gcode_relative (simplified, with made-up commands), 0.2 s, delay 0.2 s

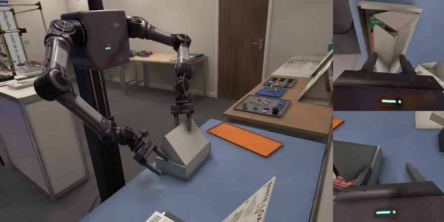R 512 -172 90, 77 21 -61, 25 -97 -2, 90. L 496 38 169, 19 -31 -93, 98 -1 20, 59. Base. Camera 1019 -807 675, -55 75 -38, 82 56 -7

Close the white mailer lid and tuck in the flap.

T1 G91 G1 X0.0 Y0.0 Z0.0 A0.0 B0.0 C0.0 S90.2
T2 G91 G1 X-7.0 Y0.2 Z-12.8 A-0.2 B-3.0 C0.4 S58.3
